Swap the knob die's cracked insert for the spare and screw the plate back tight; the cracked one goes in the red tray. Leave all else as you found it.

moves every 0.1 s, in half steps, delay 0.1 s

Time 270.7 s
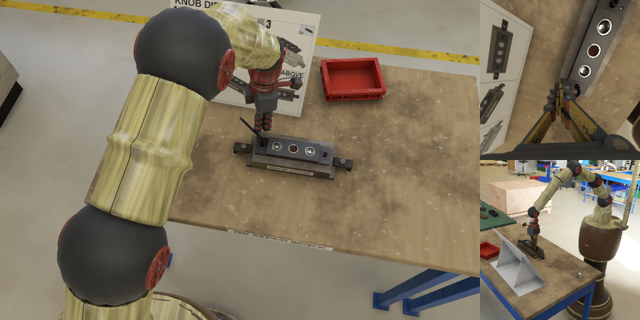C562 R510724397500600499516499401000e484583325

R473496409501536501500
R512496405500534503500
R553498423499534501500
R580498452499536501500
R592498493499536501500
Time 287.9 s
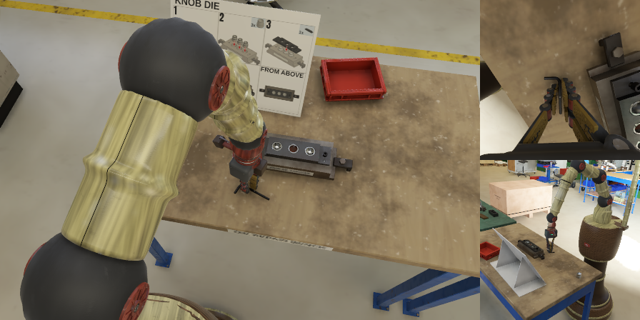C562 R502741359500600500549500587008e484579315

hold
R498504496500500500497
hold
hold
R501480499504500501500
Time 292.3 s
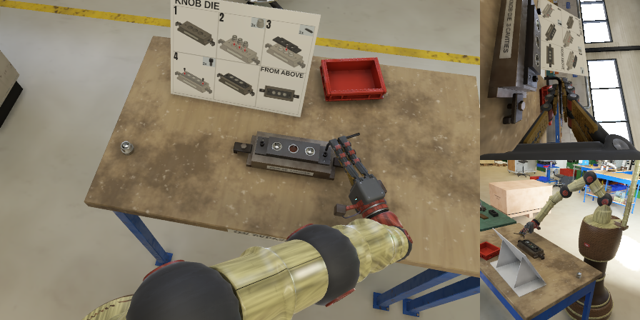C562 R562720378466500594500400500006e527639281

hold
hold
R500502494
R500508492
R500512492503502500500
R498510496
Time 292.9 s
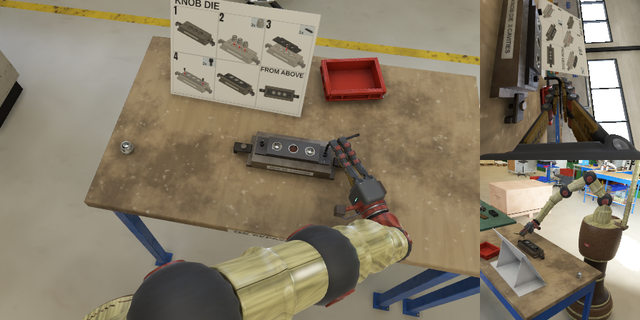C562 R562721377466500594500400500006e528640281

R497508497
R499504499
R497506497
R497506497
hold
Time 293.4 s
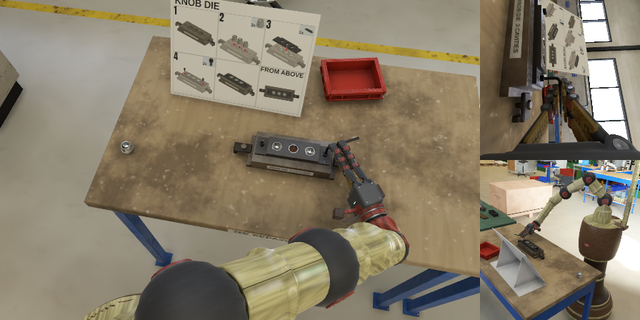C562 R563724377467499594500400499006e528643281

hold
hold
R499496499
R499498499500500500509
R499500499
hold
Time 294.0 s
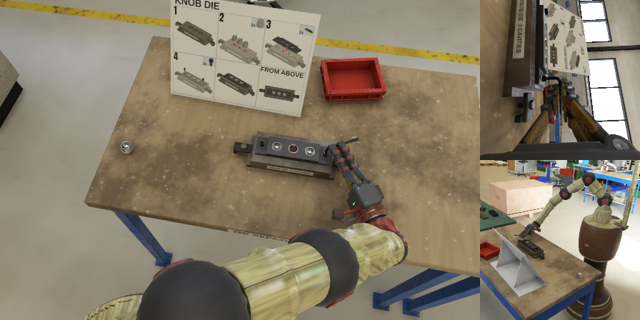C562 R563725377467499594500400499006e528643281

hold
hold
hold
R498496496
R501494484
R506492473
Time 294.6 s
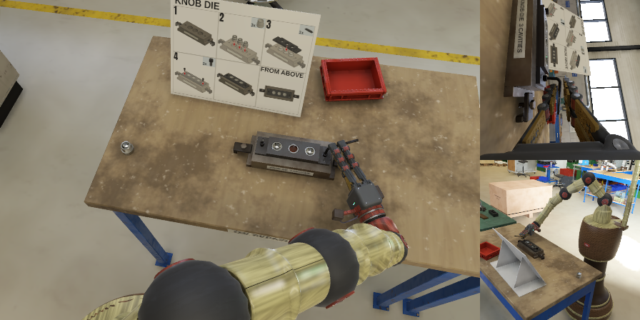C562 R563725377467499594500400499016e528644281

R508484471
R505476477499498499485
R501466487490496493500
R498460493478496488500
R497462497471494484500
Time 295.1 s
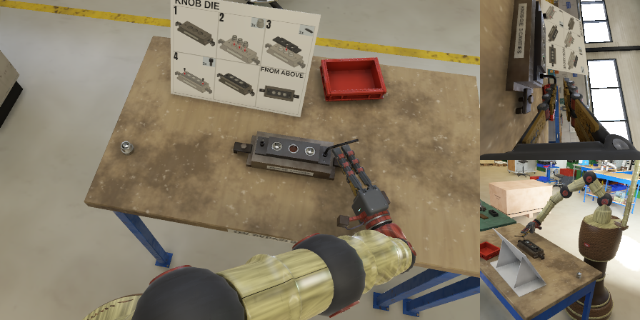C562 R564721372466501594499400501016e529639278

R497474497467492483500
R499484499465492481500
R500484500464492480500
R497484500464492480500
R497484500463494481500
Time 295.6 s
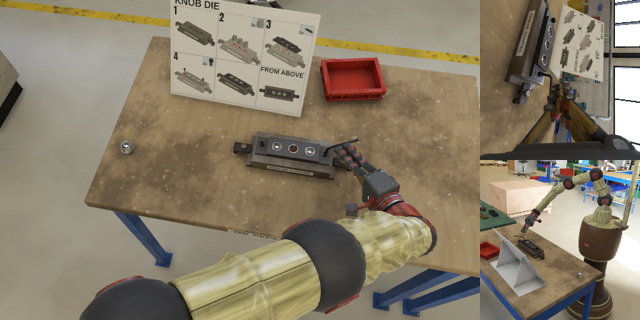C562 R564716372464532588483405527000e523620277

R499488499463494481500
R500488497464494480500
R497490497464492480500
R499490499464492480500
R497494497463492481500
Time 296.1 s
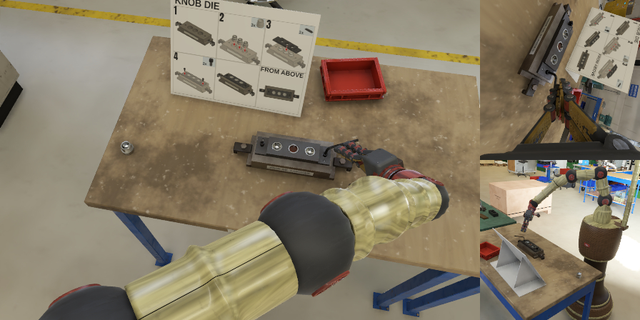C562 R564714371468563571466422553000e517605280

R497494497463494481500
R497496497464494480500
R499496499464492480500
R497500497465492481500
R499500499465494481500
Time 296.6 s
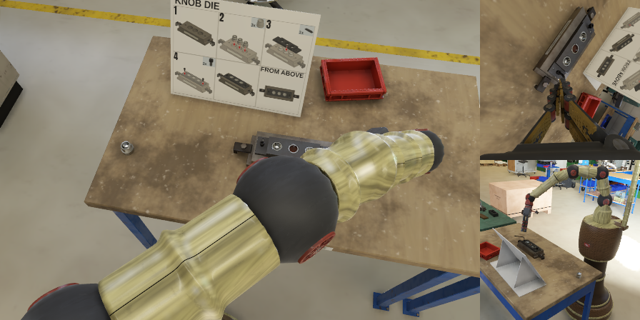C562 R564713371477586546451449571000e512595286

R497502497463494481500
R498502496463494481500
R498504496464494480500
R497506494465494481500
R497502497468494484500
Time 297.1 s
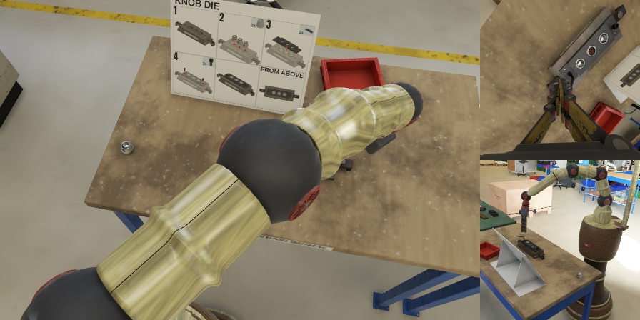C562 R565715371491598517442481579000e508593295

R497504497476496488500
R497502497486498492500
hold
hold
hold
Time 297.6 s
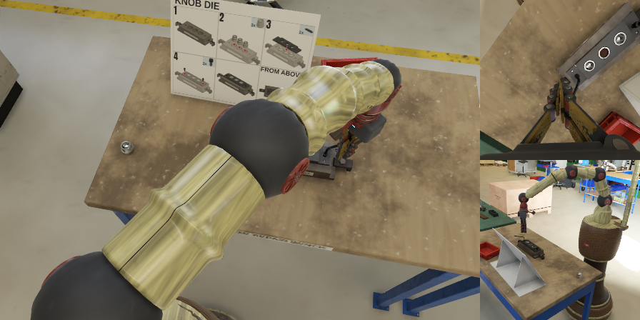C562 R565715371500600500438500579000e506594301

hold
hold
hold
R497498497
hold
hold
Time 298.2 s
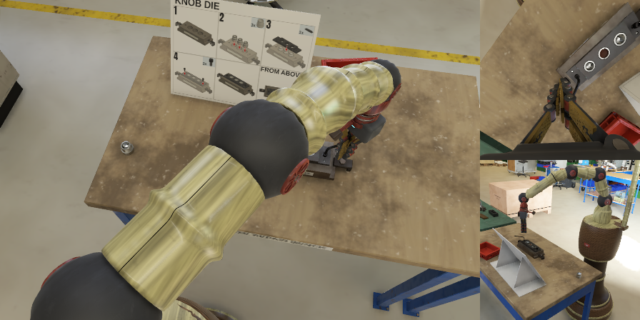C562 R565716371500600500438500579000e506594301

hold
R496518502
R497538503
R497546503
R503530506
R506514517
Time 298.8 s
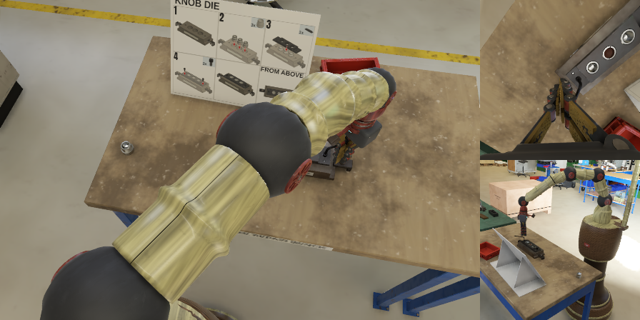C562 R565723372500600500438500579000e507598303

R511504529
R508498541
R503496549
R485496557500498500500
R464496562501494499500
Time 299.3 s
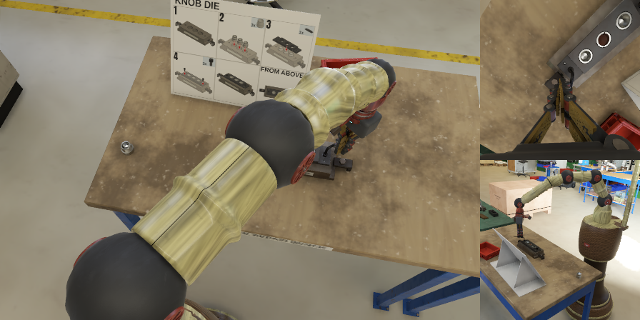C562 R567724381500600500438500579000e509604309

R434496550501490499500
R413496528501490499500
R408494490501490501500
R416494455501488501500
R446494423501488501500
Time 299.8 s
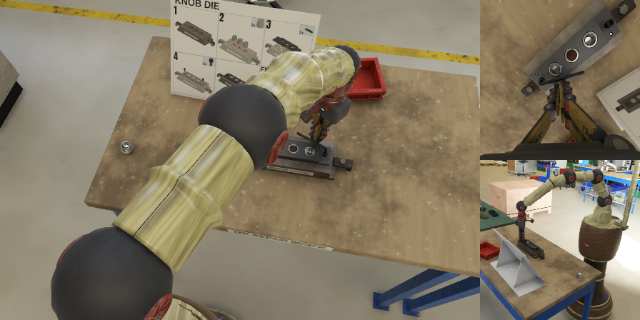C562 R549725388500600500432500573000e501602313

R478496406500488500500
R524496410499490501500
R557498427499488501500
R584498463499488501500
R592498498499488501500
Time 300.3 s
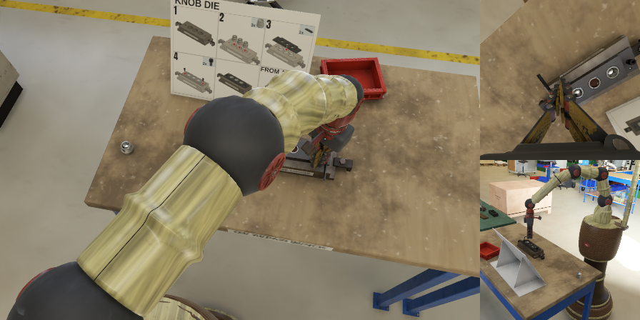C562 R552724368500600501425499566000e499593302

R582496541499488499500
R559496569499488499500
R517496587500488497500
R479496587501490499500
R439496569501490499500
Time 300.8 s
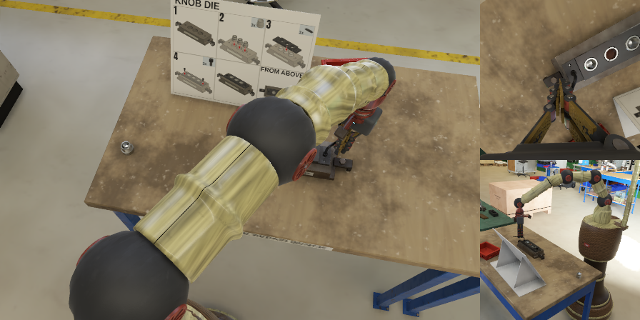C562 R566725382499600499418500558000e509603309

R415494541501488499500
R405494499501488499500
R412494462501488499500
R440494427501490501500
R473496409501488501500
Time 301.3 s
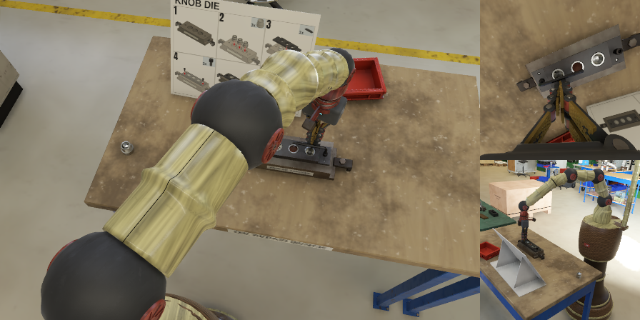C562 R546724385501600500413501549000e500599312

R518496407500488503500
R551498422499488501500
R579498456499490501500
R590498491497490500500
R586496534499488499500
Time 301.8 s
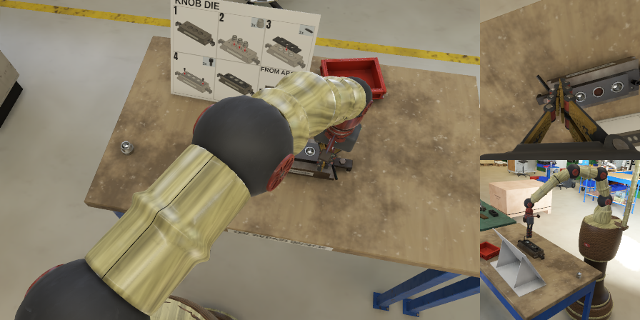C562 R556724368499600501409499541000e502592302

R564496566499488499500
R524496585500488500500
R485496590501488499500
R446496573503488497500
R418494547501488499500
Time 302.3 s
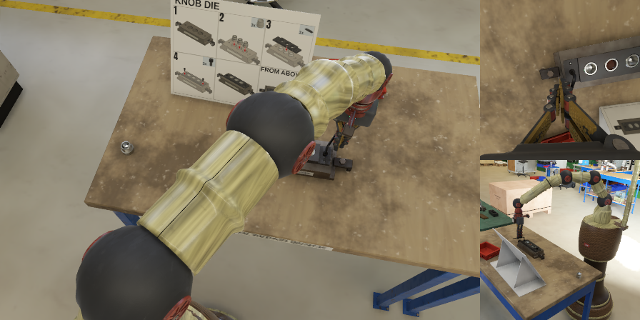C562 R564724386499600499405499531000e509604312

R407494506501490499500
R411494469501490499500
R434496430500488500500
R466494411501488501500
R510496408500488503500
